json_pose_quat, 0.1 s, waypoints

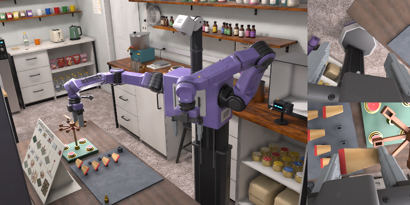R 446 -528 245, 1 0 -100, -27 -96 -1, 63. L 424 183 357, 0 0 -100, 25 -97 0, 94. Base. Camera 1396 832 987, -71 -60 -38, -62 78 -7
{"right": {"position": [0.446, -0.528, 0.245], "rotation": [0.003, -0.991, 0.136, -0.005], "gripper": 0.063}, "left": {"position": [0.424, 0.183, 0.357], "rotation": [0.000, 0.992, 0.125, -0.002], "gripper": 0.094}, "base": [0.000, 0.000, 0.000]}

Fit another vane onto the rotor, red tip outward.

{"right": {"position": [0.435, -0.562, 0.255], "rotation": [0.000, -0.990, 0.138, 0.001], "gripper": 0.052}, "left": {"position": [0.423, 0.183, 0.358]}, "base": [0.000, 0.000, 0.001]}
